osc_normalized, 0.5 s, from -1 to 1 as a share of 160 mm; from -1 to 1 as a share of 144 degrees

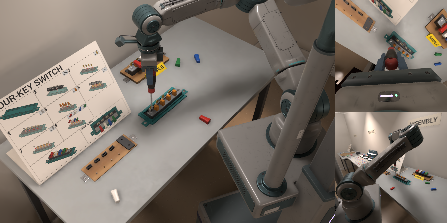R 357 396 213, 0 0 -100, 96 -28 0, 31. Base. Camera -538 646 1076, 63 -22 -75, -33 -95 1

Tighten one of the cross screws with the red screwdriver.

[0.004, 0.002, -0.047, 0.000, 0.000, -0.064, 0.61, 0.000, 0.000, 0.000]
